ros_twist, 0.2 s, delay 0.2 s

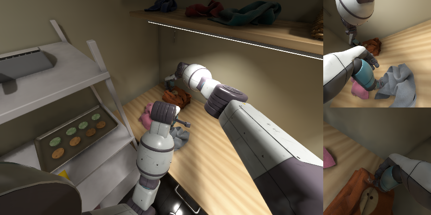R 923 106 891, -4 -5 -100, 53 85 -7, 0, tips 23 52 151, 31 71 154, 6 69 153. L 523 29 966, 1 1 -100, -99 12 -1, 49, tips 21 -23 153, 30 -93 154, 6 -93 155. Base. Head 12 48. Camera 150 16 1508, 66 14 -74, 21 -98 0

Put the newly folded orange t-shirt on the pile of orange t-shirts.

right_twist: {linear: {x: 0.000, y: 0.000, z: 0.000}, angular: {x: 0.00, y: 0.00, z: 0.00}}
right_gripper: {position: 0.003}
right_thumb: {thumb_x: -0.011, thumb_y: -0.111, thumb_z: 0.036}
right_index: {index_x: 0.003, index_y: 0.080, index_z: 0.025}
right_middle: {middle_x: 0.000, middle_y: 0.045, middle_z: 0.016}
left_twist: {linear: {x: 0.000, y: 0.000, z: 0.000}, angular: {x: 0.00, y: 0.00, z: 0.00}}
left_gripper: {position: 0.050}
left_thumb: {thumb_x: 0.000, thumb_y: 0.000, thumb_z: 0.000}
left_index: {index_x: 0.000, index_y: 0.000, index_z: 0.000}
left_middle: {middle_x: 0.000, middle_y: 0.000, middle_z: 0.000}
cmd_vel: {linear: {x: 0.000, y: 0.000}, angular: {z: 0.00}}
head: {pan: 0.00, tilt: 0.00}
